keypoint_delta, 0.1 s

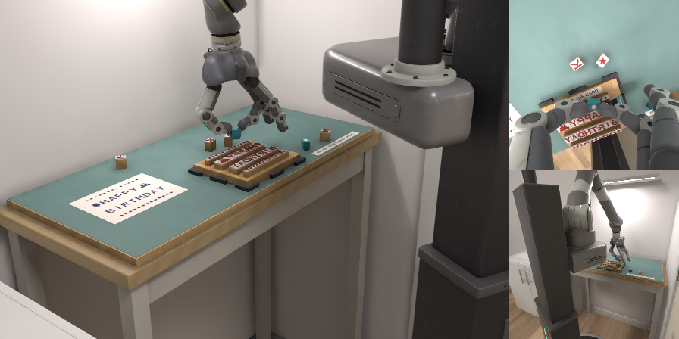R -46 449 1276, 7 100 4, 89 -8 45, 14, tips 0 -21 158, 30 94 176, 0 17 160, -30 95 176. Base. Camera 1387, -1 39 92, 100 1 0

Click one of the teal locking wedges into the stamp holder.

R519500505513499507491501480t500504498i500500500m500493496r500499500 B500500500
